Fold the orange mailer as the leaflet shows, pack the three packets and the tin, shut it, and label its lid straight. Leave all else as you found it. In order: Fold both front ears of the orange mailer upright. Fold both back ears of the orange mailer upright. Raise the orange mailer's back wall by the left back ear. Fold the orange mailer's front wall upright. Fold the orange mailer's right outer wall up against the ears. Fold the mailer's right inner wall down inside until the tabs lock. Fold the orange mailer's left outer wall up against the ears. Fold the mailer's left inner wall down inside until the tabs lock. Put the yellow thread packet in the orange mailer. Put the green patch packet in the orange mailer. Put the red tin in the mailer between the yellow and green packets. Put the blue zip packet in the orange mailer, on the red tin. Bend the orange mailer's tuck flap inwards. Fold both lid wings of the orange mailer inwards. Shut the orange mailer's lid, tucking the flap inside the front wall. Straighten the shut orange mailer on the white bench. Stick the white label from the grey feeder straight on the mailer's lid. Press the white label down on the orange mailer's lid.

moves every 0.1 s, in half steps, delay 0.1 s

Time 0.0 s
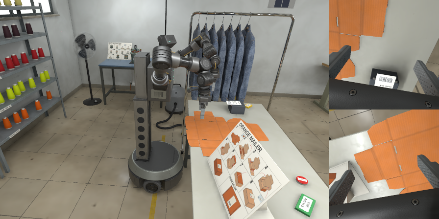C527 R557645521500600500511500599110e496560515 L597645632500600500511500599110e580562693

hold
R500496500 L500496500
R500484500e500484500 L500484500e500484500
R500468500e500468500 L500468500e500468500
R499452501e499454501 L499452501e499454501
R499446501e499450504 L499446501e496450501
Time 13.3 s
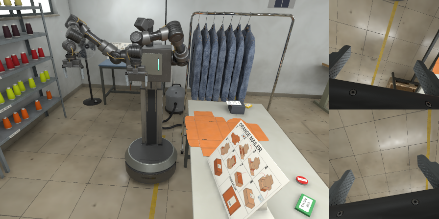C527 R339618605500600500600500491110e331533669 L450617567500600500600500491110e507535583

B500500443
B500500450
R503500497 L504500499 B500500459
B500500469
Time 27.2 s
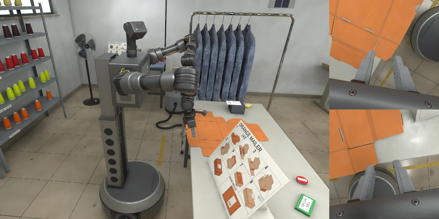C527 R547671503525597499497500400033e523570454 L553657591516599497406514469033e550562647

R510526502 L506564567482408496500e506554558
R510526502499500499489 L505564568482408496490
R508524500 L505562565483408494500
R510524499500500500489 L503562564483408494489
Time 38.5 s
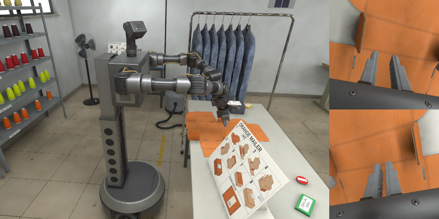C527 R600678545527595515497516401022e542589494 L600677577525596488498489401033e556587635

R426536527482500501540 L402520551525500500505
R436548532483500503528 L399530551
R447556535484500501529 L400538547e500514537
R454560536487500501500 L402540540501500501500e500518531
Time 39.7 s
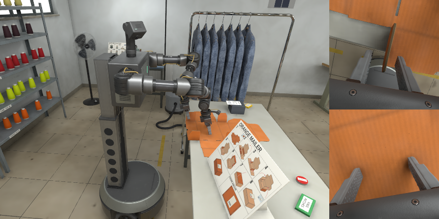C527 R582696556526596499496500400080e542598509 L549689591526597500498500400041e556592637

hold
hold
hold
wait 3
L506502500
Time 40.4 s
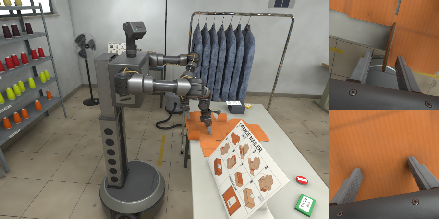C527 R582696556526597499496500400080e542598509 L549690591525597500498500400041e556591637

hold
hold
hold
L503502497500502500493
L503504494
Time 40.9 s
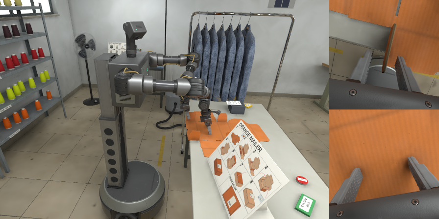C527 R582696556526597499496500400080e542598509 L549690591526597500497500400041e556592637

hold
L504502496500500500493
L504502499
L503502500500500500493
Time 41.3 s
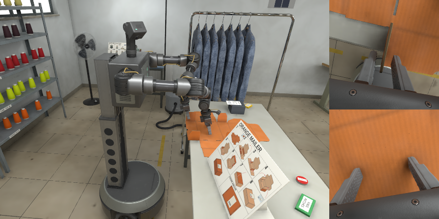C527 R582696556526597499496500400080e542598509 L549690590526597499497500400027e556592636

hold
L504502501500500500492
hold
L503502500500500500496
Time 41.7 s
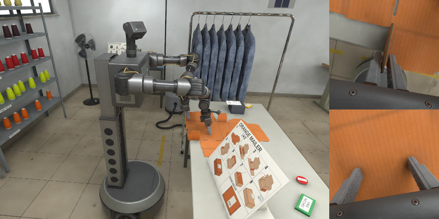C527 R582696556526597499496500400080e542598509 L549690590526597499497500400012e556592636

hold
L503502500499500501497
hold
L504500501
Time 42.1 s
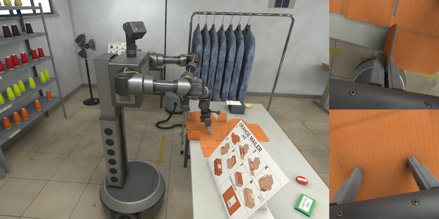C527 R582696556526597499496500400080e542598509 L549690590526597499497499400003e556592637

L508494500
L516486499
L527478499501500499504
L537470495
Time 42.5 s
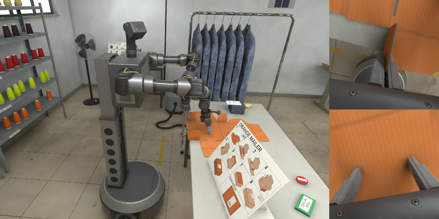C527 R582696556526597499496500400080e542598509 L551689590523597499497500400003e556591638

L544468493
L548472492
R496522499 L555478491
L558486491
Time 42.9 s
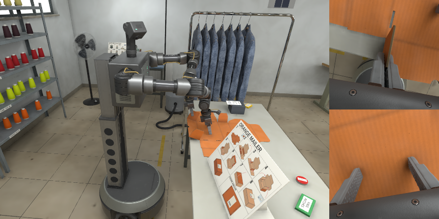C527 R583696556527596498495500400080e542598509 L558684590524597500496501400003e556587640

L559496492
L561504494
L559512492
L558522494
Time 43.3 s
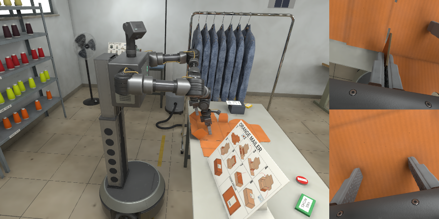C527 R583696556527596498495500400080e542598509 L566683590524597500496501400003e555586642

L551528495e501518496
L545532495497498497531e501518496
L531528495
hold
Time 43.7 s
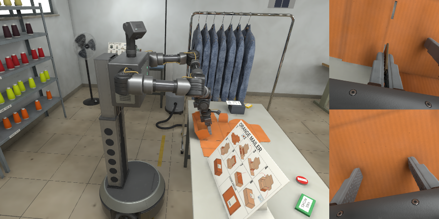C527 R583696556527596498495500400080e542598509 L575687589524597499496500400015e556589642

hold
hold
L501500501
R494522500 L510502502
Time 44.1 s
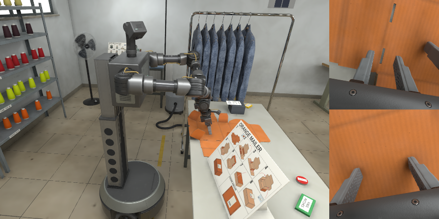C527 R583696556527596499495500400080e542598509 L575688589526597499497500400035e556590642

L540506500
L571510498
L589512497500500500503
L595512497
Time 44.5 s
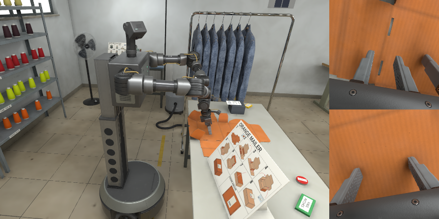C527 R583696556527596498495500400080e542598509 L586689589525597499497500400035e556592640

L593512498
L593512498
R493522498 L593512496
L595512494
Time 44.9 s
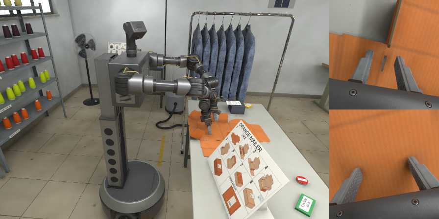C527 R583696556527596498495500400080e542598509 L605691589525597499497500400038e556596633

L595512494
L588512495500500500503
L558506496
L527502496
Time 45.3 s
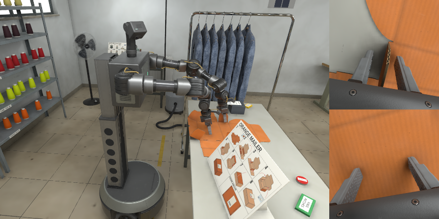C527 R583696556527596499495500400080e542598509 L620693588525597499497500400041e554603618

L507502499500500497500
hold
L503502500
hold
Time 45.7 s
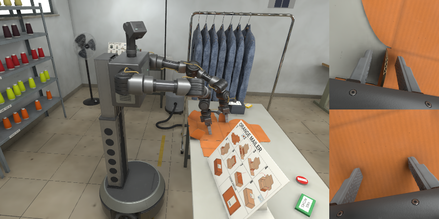C527 R583696556527596499495500400080e542598509 L621693588526597499497500400041e554603618

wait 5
L500502500
hold
hold
hold
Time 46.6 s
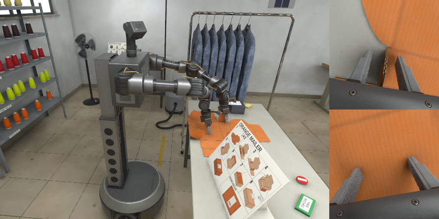C527 R583696556527596498495500400080e542598509 L621693588526597499497500400041e554603618

L510504496501502501493
L516504493501504501500
hold
L506502497500502500493
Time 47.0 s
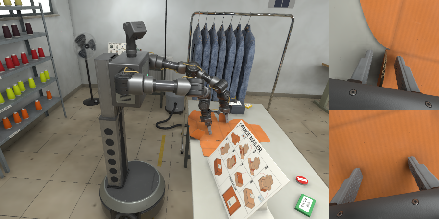C527 R583696556527596499495500400080e542598509 L622693587526597499495500400034e552605614

L503502500
L503502500500500500493
hold
L501502499500500500493
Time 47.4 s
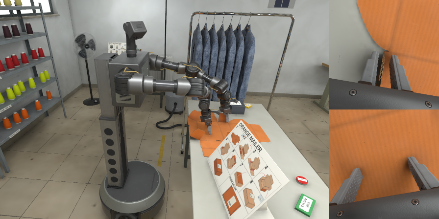C527 R583696556527596499495500400080e542598509 L623693587526597499495500400020e552605613

hold
L503502500500500500495
L503502500
L503502500500500500497
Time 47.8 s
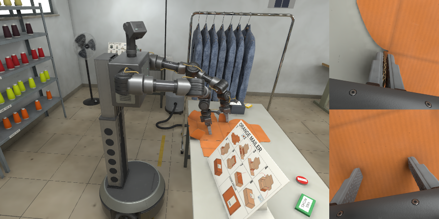C527 R583696556527596498495500400080e542598509 L623693587526597499495500400005e553605614

hold
L501502499
L496496499
L490488498
